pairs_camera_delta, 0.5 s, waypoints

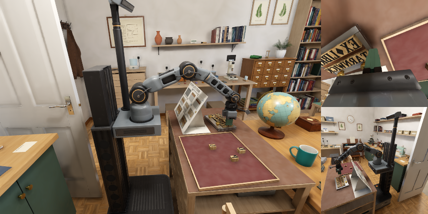R 460 110 1036, 4 93 37, -14 38 -92, 0. Base. Camera 574, -3 -93 -38

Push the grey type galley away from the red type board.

position x=+7 y=+21 z=+1 rotation rx=-0.6 ry=-16.1 rz=-6.5 grip=+1 | base forward=+0 left=+0 turn_left=+0.0
